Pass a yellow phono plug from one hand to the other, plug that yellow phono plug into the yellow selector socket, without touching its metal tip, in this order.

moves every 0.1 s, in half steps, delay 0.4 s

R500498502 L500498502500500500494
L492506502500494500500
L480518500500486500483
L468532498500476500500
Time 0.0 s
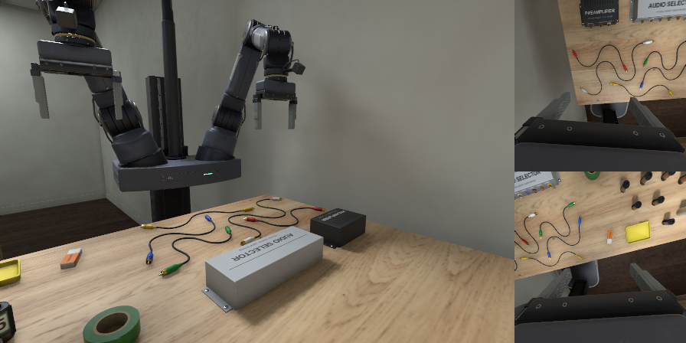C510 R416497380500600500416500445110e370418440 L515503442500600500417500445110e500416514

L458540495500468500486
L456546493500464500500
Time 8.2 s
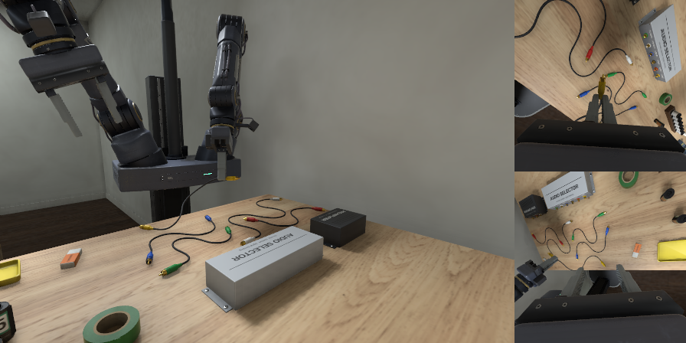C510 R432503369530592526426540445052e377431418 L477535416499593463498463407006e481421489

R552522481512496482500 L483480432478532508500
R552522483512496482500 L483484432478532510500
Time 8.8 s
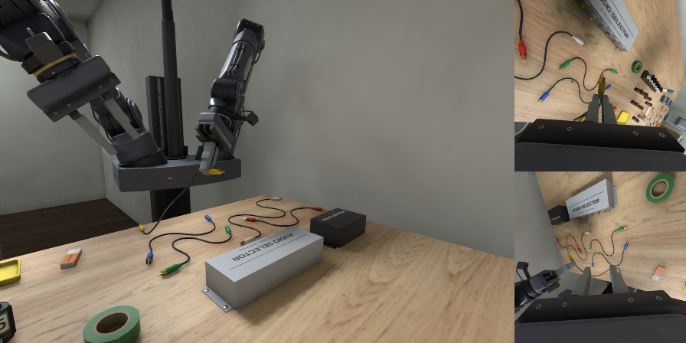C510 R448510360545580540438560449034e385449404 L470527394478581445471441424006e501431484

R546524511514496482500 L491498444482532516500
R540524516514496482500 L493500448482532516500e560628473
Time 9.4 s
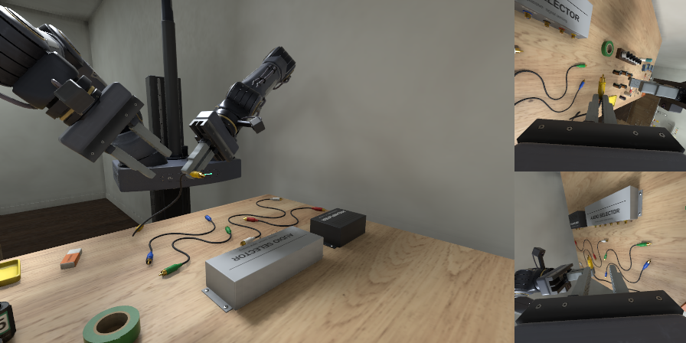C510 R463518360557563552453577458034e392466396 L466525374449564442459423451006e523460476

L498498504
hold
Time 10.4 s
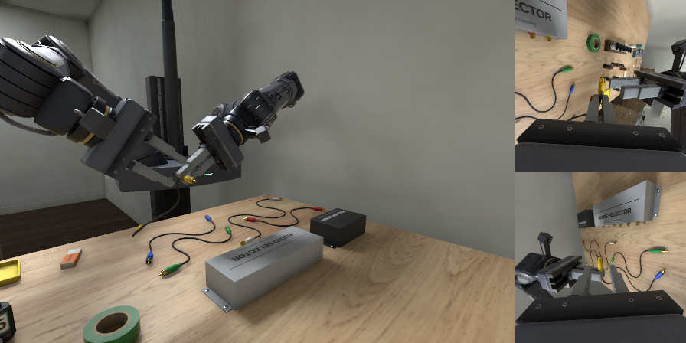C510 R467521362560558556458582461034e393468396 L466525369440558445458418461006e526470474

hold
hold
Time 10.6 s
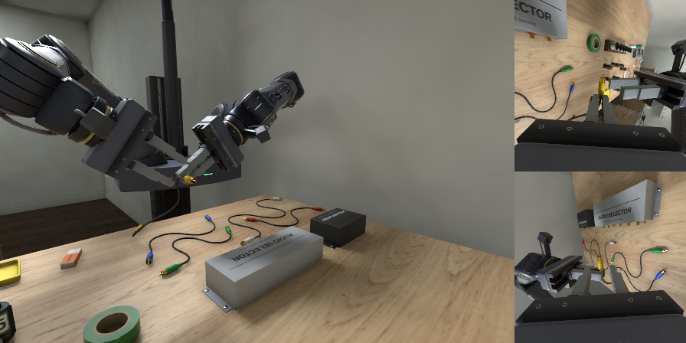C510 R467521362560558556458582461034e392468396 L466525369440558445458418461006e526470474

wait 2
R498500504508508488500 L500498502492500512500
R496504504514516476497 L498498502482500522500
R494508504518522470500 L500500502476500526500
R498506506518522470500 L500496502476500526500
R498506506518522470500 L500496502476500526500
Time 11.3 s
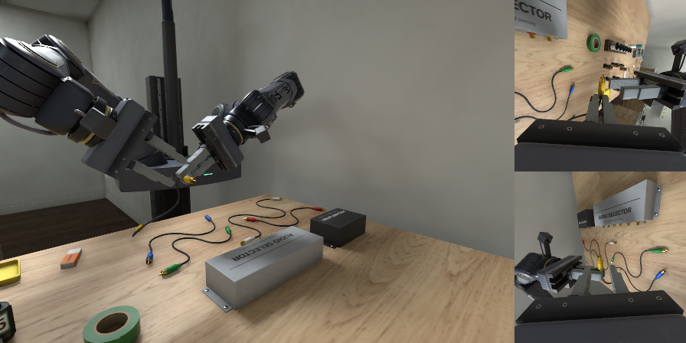C510 R467521363562555556459583463034e391468395 L466525369438555444460417462006e527472474

R500506506518522470500 L500496502476500526500
R502506508518520470497 L500496502476500526500
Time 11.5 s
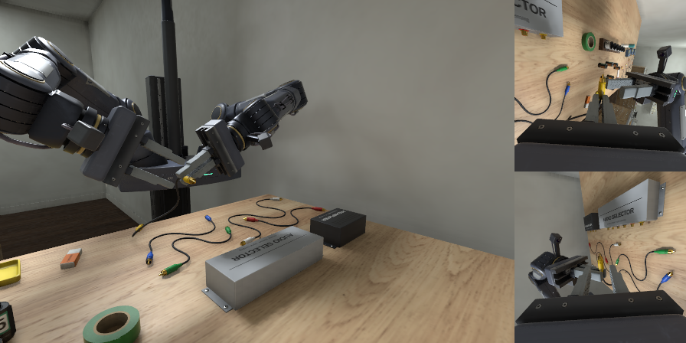C510 R466522363572545554466589471034e385470395 L466525369434544440468410469006e531481476

R506506508518520470495 L500498502476500526500
R508506510518520470500 L500498502476500526500
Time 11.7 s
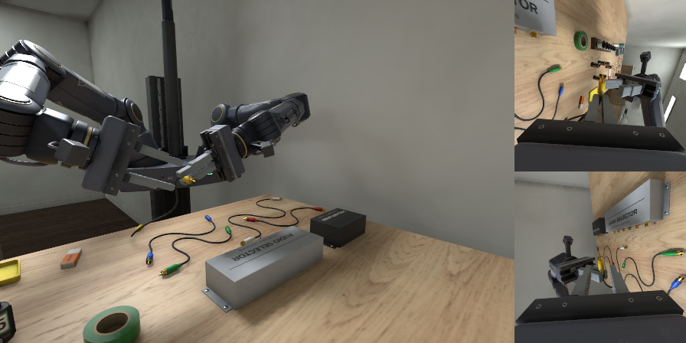C510 R466523363580533551474594480031e379472394 L466525369430533436476406477006e535491479

R510504510516520472496 L500498502478500524500
R516502510510514482500 L502498504486500516500
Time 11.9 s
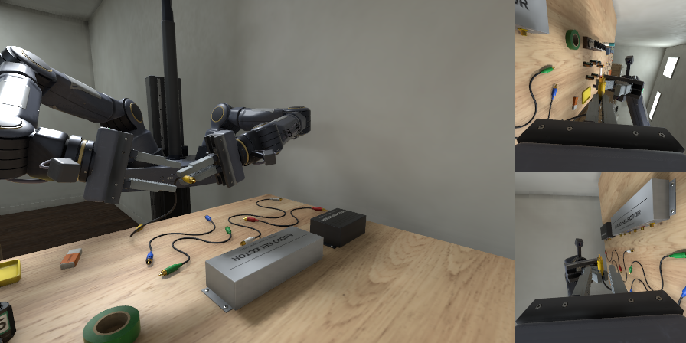C510 R466523364586521546483598488028e374476394 L466525369428521434485402485006e536502481

R520498510
R520498510
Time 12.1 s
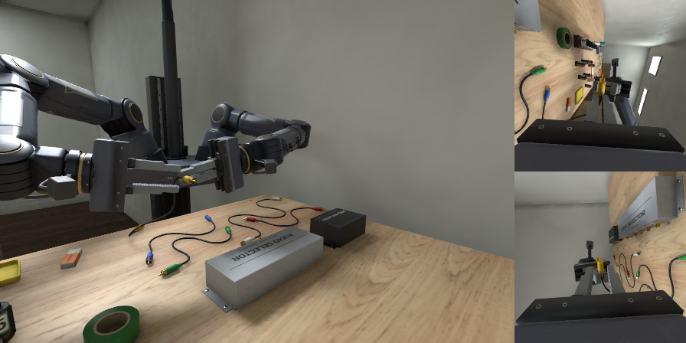C510 R467524364591509541492600495026e371480393 L466525369426509433493400494006e535513483

R514498508 L498498502
R508498506
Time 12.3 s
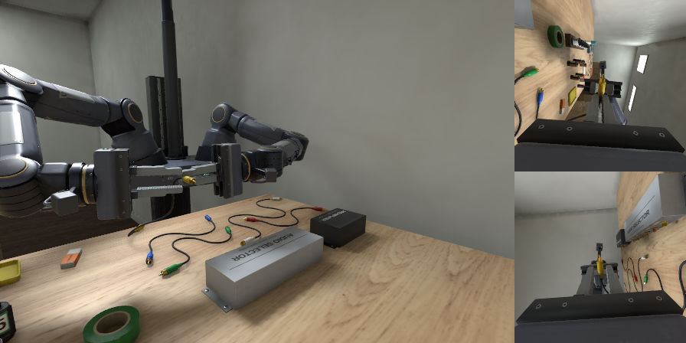C510 R469525365593500536500600500022e368484393 L466525369426501433500400499006e533521484

hold
hold
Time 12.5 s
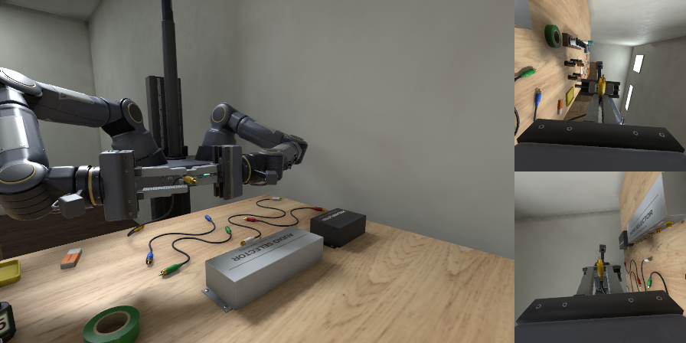C510 R471525366594500535500600500022e369484393 L466525369426500433500400500006e533521484

R500498502500500500478
hold
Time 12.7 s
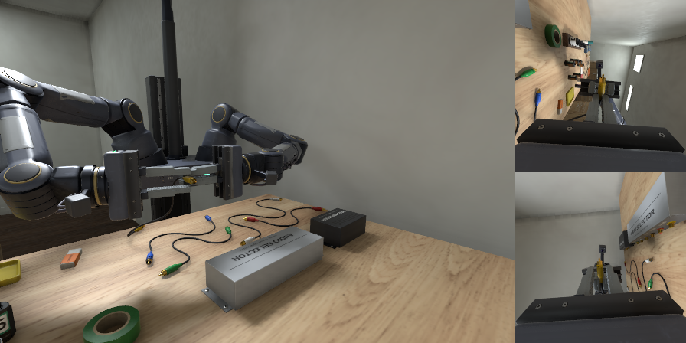C510 R472525366594500535500600500022e369484393 L466525369426500433500400500006e532521484

hold
hold
hold
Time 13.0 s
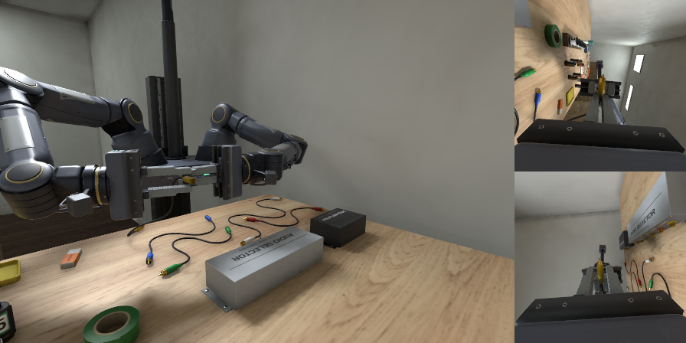C510 R472525366594500535500600500022e369484393 L466525369426500433500400500006e532521484

hold
hold
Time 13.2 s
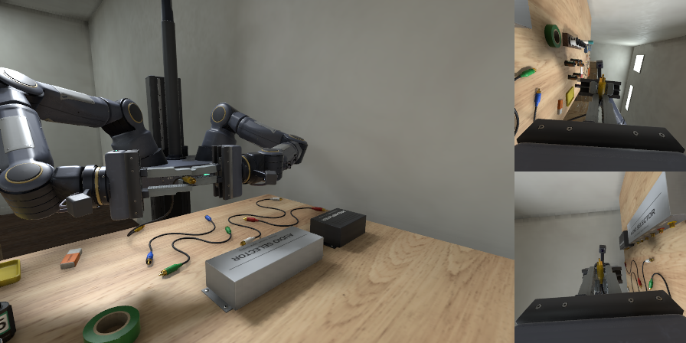C510 R472525366594500535500600500011e369484393 L466525369426500433500400500006e532521484

hold
hold
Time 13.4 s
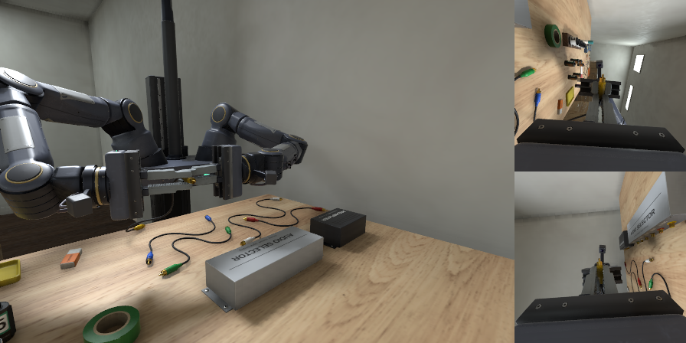C510 R472525366594500535500600500011e369484393 L466525369426500433500400500006e532521484

hold
hold
hold
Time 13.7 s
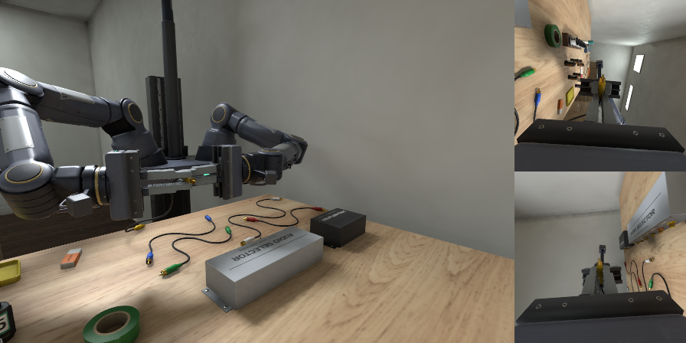C510 R472525366593500535500600500011e369484393 L466525369426500433500400500006e532521484

hold
hold
L500498502500500500514
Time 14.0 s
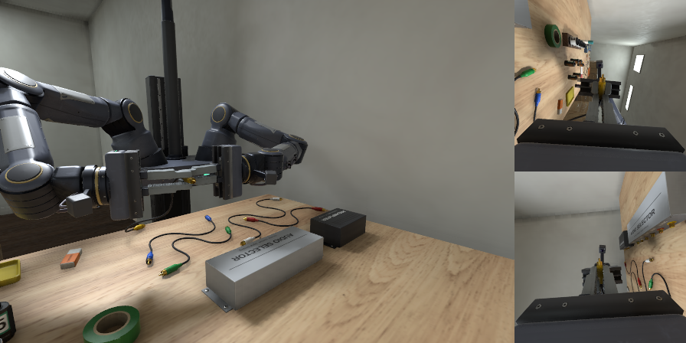C510 R472525366594500535500600500011e369484393 L466525369426500433500400500006e532521484

hold
hold
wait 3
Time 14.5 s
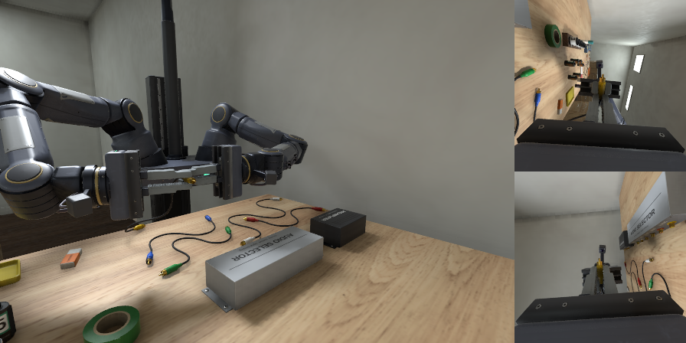C510 R472525366594500535500600500011e369484393 L466525369426500433500400500006e532521484

L506498508500500500507
L520498520
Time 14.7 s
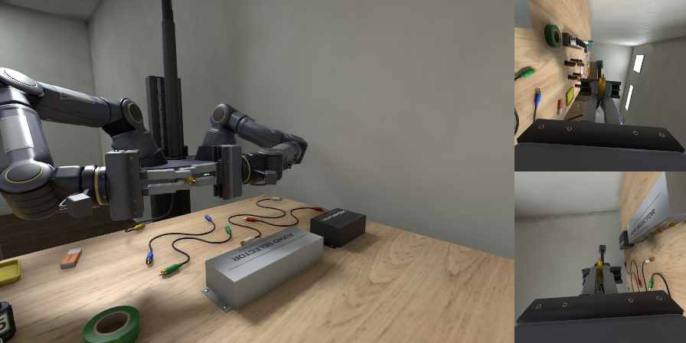C510 R472525366594500535500600500011e369484393 L466525369426500433500400500020e532521484

R500498502498500502500 L538500530502500496509
R502500500492500510500 L550504537510500488500
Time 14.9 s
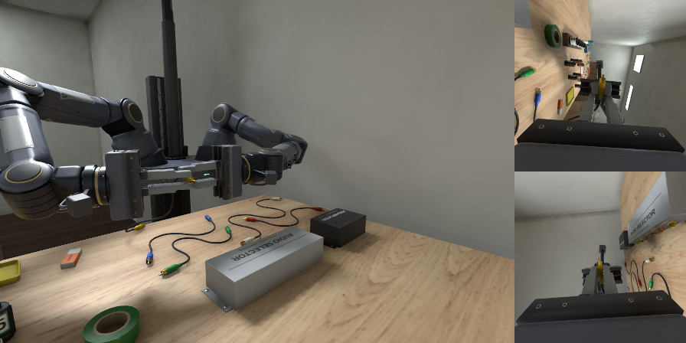C510 R472525366593500535500600500011e369484393 L466525369426500433500400500020e532521484

R506502498484500518500 L554506535520500478509
R508506496478500524500 L556508531526500472500
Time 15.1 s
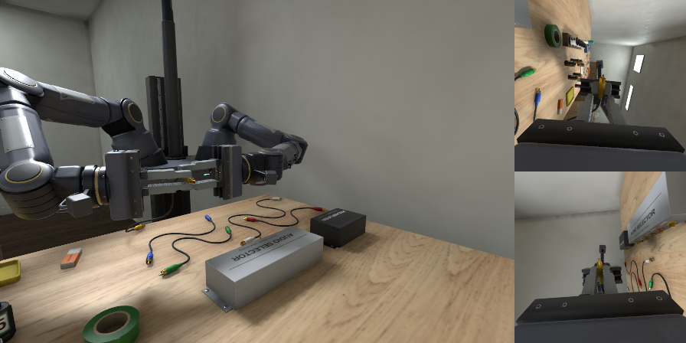C510 R472525366593500535500600500011e369484393 L467525370426500433500400499027e534521485

R508510494474500528500 L556510527528500470508e524392508
R508516494474500530500 L554512521528500470500
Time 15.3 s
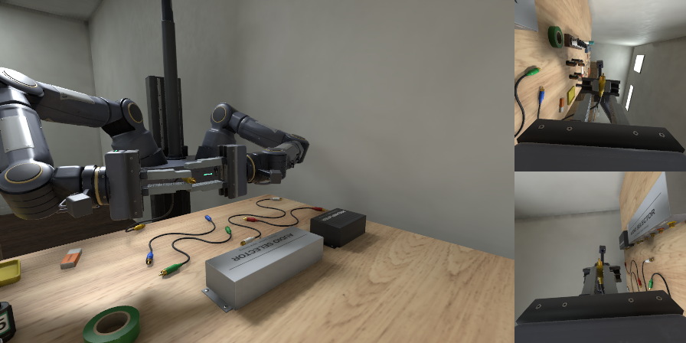C510 R472525366593503535498600498011e370482393 L472525374426505433497400497036e537517489

R508518496472500530500 L560512517528500468509
R510524498472500530500 L564512513528500468500
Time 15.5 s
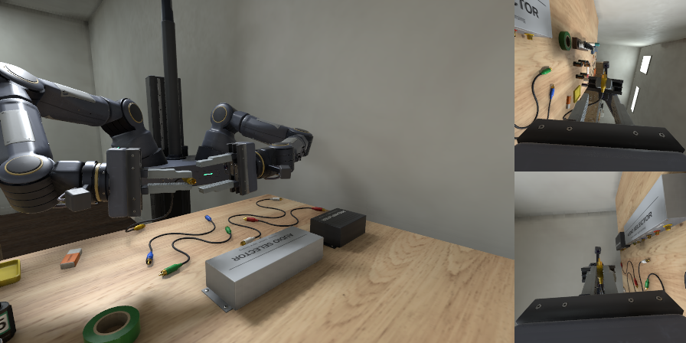C510 R472525366593510535492599492011e371478394 L477526376427514433490401490045e542506491

R510526500474500530500 L558510511524500470503
R510530500474500530500 L544506507520500478500
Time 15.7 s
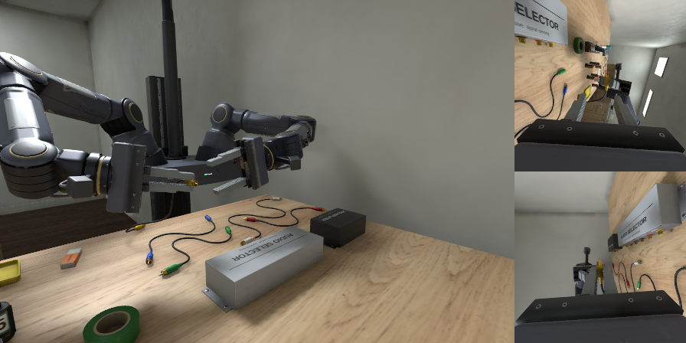C510 R473527365591522534483597483011e373473394 L482527379429528435480404480053e543496492

R508532500472500530500 L530504504514500486500
R508534502472500530500
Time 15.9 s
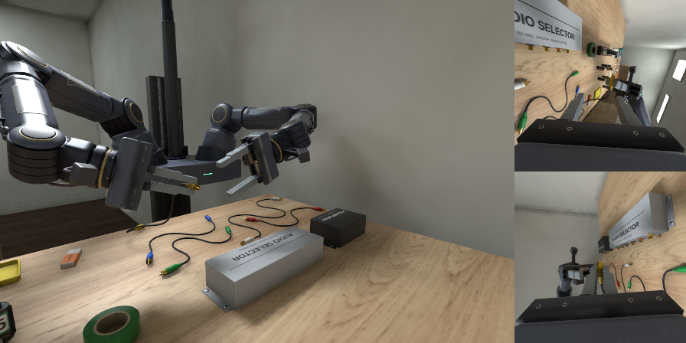C510 R474530364587538530470591472011e376468396 L490529380434545440467411469062e542486491

R508536502472500530500
R506538502474500530500 L500500502500500498500
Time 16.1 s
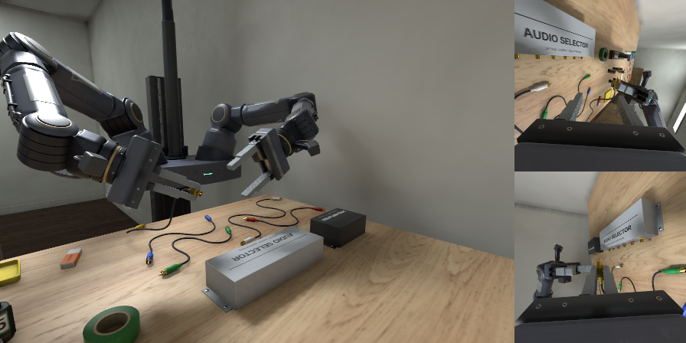C510 R475532364584547527463586466011e379464397 L494530381438553443461415464065e541479490

R506540502474500530500
R506542502472500530500
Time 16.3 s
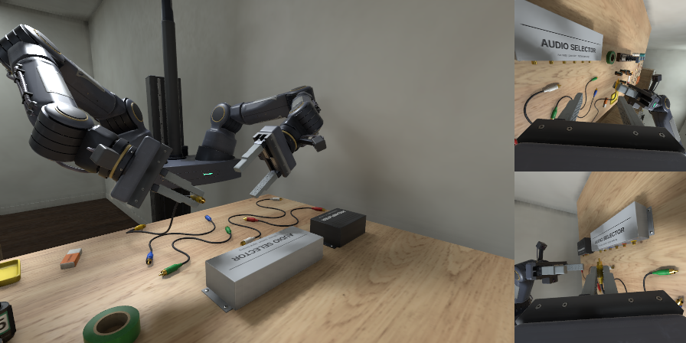C510 R476537364577560521452576455011e383460398 L497530381440558445458419460065e540477489

R504542502472500530500
R502542502472502530500
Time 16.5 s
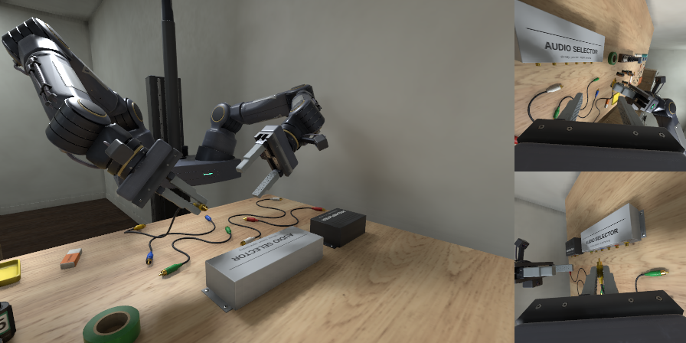C510 R477540364572567516447569450011e388456400 L497530381440558445458419460065e540477489

R500540502472502530500
R500540502472500530500
